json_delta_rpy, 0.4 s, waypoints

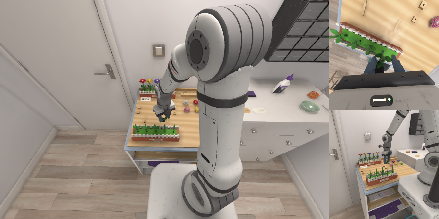R 416 168 196, 0 -1 -100, 51 -86 1, 43. Base. Head 2 51. Camera 0 153 793, 63 2 -78, 3 -100 0

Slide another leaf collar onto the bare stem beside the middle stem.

{"arm": {"position": {"x": 1.3, "y": 3.4, "z": -5.8}, "rotation": {"roll": 0.3, "pitch": 0.0, "yaw": 0.0}, "grip": 0.37}, "base": {"forward": -0.1, "left": 0.0, "turn_left": 0.0}, "head": {"pan": -0.2, "tilt": -0.1}}
